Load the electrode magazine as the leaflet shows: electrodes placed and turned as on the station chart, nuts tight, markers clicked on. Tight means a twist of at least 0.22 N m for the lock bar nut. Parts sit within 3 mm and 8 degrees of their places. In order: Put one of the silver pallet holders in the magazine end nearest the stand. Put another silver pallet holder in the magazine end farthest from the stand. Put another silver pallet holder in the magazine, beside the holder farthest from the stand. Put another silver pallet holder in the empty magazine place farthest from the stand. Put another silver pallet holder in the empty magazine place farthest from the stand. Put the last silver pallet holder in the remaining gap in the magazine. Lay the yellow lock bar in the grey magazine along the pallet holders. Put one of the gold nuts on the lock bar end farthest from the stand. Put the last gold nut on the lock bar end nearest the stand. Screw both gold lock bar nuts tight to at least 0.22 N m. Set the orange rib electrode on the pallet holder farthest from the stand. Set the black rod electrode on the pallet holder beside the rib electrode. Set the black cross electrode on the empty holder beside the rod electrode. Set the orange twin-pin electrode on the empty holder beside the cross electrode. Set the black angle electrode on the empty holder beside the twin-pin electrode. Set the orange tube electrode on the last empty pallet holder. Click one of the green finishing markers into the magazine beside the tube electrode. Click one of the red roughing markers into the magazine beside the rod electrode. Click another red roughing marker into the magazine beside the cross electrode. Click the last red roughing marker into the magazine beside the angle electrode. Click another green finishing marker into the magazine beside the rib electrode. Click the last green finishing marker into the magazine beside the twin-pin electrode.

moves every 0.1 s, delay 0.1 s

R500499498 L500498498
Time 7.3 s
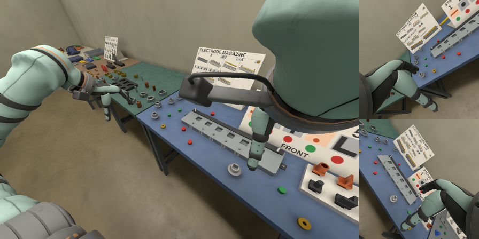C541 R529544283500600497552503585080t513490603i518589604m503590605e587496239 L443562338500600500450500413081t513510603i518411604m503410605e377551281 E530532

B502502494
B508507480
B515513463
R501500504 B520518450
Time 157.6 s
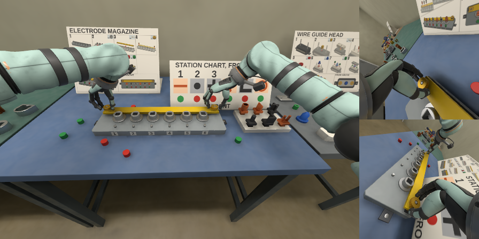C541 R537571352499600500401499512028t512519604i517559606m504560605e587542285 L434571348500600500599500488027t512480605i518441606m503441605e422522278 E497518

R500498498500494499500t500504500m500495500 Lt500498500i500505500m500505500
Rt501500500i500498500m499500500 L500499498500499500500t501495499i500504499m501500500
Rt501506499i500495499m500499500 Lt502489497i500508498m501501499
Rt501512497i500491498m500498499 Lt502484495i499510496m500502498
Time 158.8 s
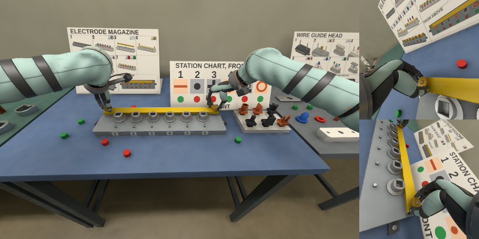C541 R537571352501600500441501581021t511522604i518555605m503556605e600535279 L434571349500600499560499420021t513477605i518442606m503445604e401528270 E497518

R500498499500547501500 L500499499501547499500
R500499499500547500500 L500499498501548499500e478514485
R500498498500547500500t505511498 L500498498500548499500t497489497
R499498498501548500500 L500498498500548499500
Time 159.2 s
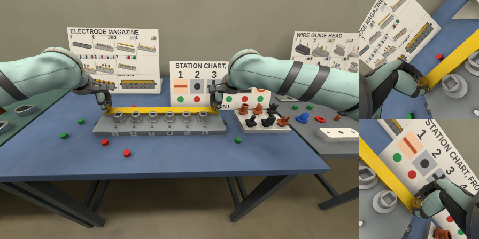C541 R537571352500600499499501600021t508522604i518556606m503556605e596528279 L434571348499600499501499400021t516477604i518442606m503445605e393533264 E497518

R500498499500548499500t508510498 L501498498500547499500t495490497i500510497
R501498498500548499500 L502498498500547499500
R502498498500547500500 L501498498500548499500i500513497
R502498497500547500500 L502498498500548499500t499492498i500511497m501502499
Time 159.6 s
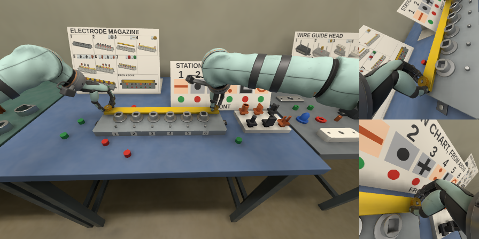C541 R537571352499600500571501570021t514522604i519555606m503557605e576520284 L434571348500600500429499430020t512476604i518441606m503445605e393541265 E497518

R502498497500546499500 L503498497500546499500t498492498
R501498496500535499500t500509497m500496498 L503498497501535500500t499492498i499513497
R500498497500522500500t500507498i499494498m500497499 L502498496501522500500t500494499i500509498
R500498497500508500500t501503500i500498500m500499500 L502498496500508500500t499497500i500503500m500501500
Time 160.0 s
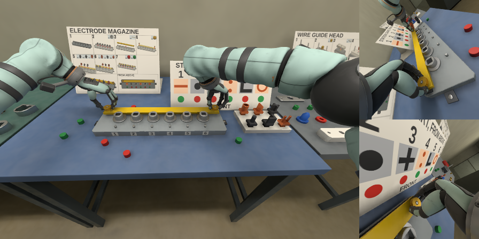C541 R537571352500600500597500524021t512522604i519555606m503556605e560519286 L434571348501600501403501475021t512477604i518443606m503444604e404543273 E497518

R500498496500494500500t503500500i500501500m500501500 L501498498499494501500t499499500i500498500m499500500
R500498497500475500500t503499500i500501500m500502500 L500498498499475501500t499499499i500497500m500499500
R501499498500460501500t502498500i499501500m500503500 L500498498500460501500t500501499i500497500m500498500
R500499498500454501500t500498500i500501499m500503500 L501498498501454500500t500502500i500497500m500498500e473491478
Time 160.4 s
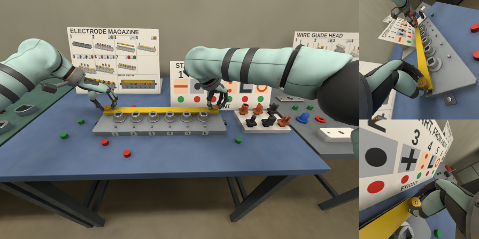C541 R537571352501600500584500554025t515520604i519558606m503558605e570519285 L434571348499600499416499446025t511478604i518440606m503441605e396542269 E497518

R500499498500453501500t500496500i500505499m500504500e545512494 L501498498501453499500t500504500i500496500m500497500
R501499499500452501500t499497500i499505499 L501499499500453499500t500503500
R501499499500452501500 L501498499501453500500
R501499499500452501500t499499500i499501500 L501498499501453500500t501502500i500501500
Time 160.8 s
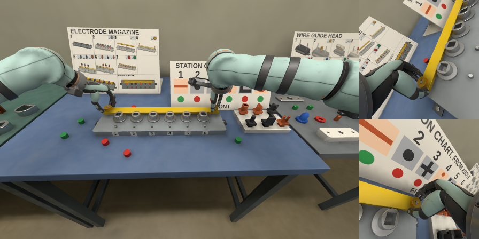C541 R537571352501600500528500596033t514517604i518563605m503562605e589524282 L434571348500600499473499404031t511481604i518436606m503439605e390535262 E497518

R501498499500452501500t499499500 L502498499501453500500
R501498499500452501500i500499500 L502498499500453500500
R501498499500452501500 L501498499500453500500t501501500
R501498499500452501500 L500498499500453501500i500501499m500499500
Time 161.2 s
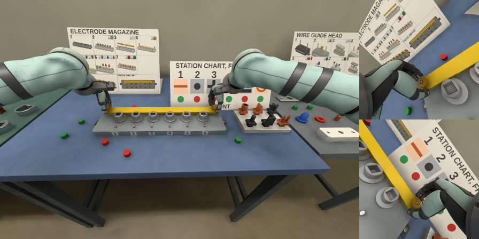C541 R537571352502600499458501591033t513516604i518562605m503562605e599533279 L434571348501600500543499410032t512483604i518437606m503439605e397529267 E497518

R500498500500453502500 L500498499500453501500
R500498500500453502500 L501498499500453501500
R500498499500454501500 L501498499499454501500
R500498499501461501500 L501497498499461501500
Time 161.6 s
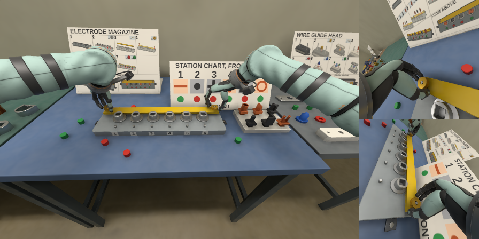C541 R537571352501600499413501549033t513516604i518562605m503562605e597539281 L434571349501600500587499451033t513483604i518438605m503438605e408525273 E497518

R500499499501470501500t499502500i500498500m500497500 L501497498500470501500t500498500i500502500m500503500
R499499498500480500500t499505500i500496500m500495500 L500497498500480501500t500496500i500504500m500505500
R499498497500488500500i500496500m500495500 L500498498500488501500
R499497498500494500500t500504500i500496500m500495500 L500498498500494500500t500496500i500504500m500505500
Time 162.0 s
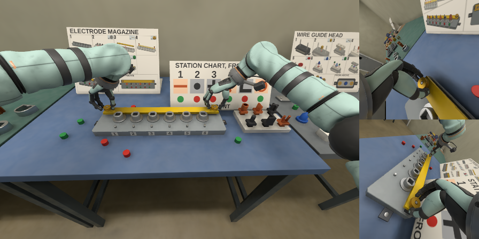C541 R537571352499600500400499508026t512520604i518559605m503558605e586542286 L434571348500600500600500492026t513480604i518441605m503442605e423522279 E497518

R500498498t500499500i500496500m500496500 Lt500502500i500504500m500504500
Rt500501500i501500500m501500500 Lt500501500i500499500m500501500
Rt501506499i500498499m500500499 Lt500497500i499501500
R500498499500503499500t501510498i500496499m500498499 L500498498500502500500t501491499i499504499m501501499
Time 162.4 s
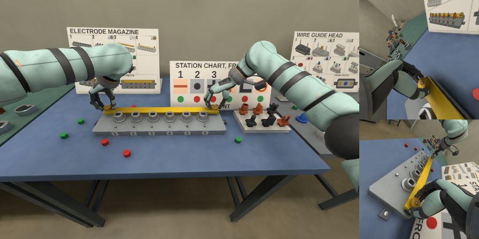C541 R537571352499600500400499506024t512519605i518557605m503556605e586542286 L434571348500600500600500493025t513481604i518442605m503444605e424522279 E497518

R500498499500512499500t501511498i499495499m500497499e507496497 L500499498500512500500t501488498i499507499m501503499
R499498498500523500500i499494499m500496499 L499499498500523500500t501490498
R499498498500535500500t501510497i499493498 L499499498500535500500i500508498m500504499
R500498499500544500500 L499499499500543500500t499490497
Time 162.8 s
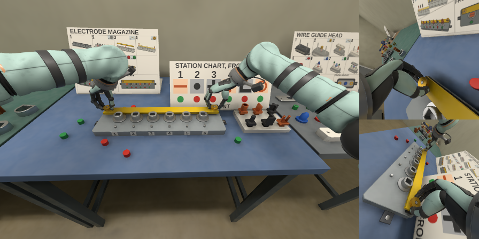C541 R537571352500600499408501539021t510522604i518556605m503555605e594540283 L434571348500600500592500461021t516478604i517443605m504445605e414523276 E497518

R499498498501547500500t504510498 L499499498500547499500t497490497e462512484
R499498497501547500500t506510498 L500499498500548499500t494490497
R499497497500547501500t509510498 L500498498500547499500
R499497498500547500500 L499498498500547499500
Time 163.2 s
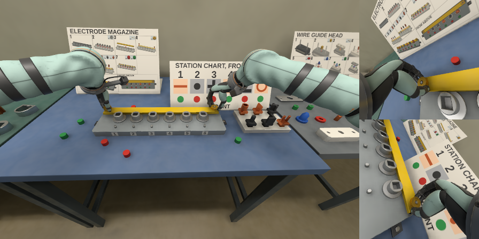C541 R537571352500600499456501590021t509522604i518556605m503555605e599532278 L434571348500600499545499411021t516477604i517442605m503445605e398529268 E497518

R499498499501547500500 L500498498500548499500
R500498499501548500500 L501499499500548499500
R502498499500548499500t502509498m501494498 L502499499500548499500t499492498
R503498499500548499500t500507499i500496500 L503498498500547499500i500511498
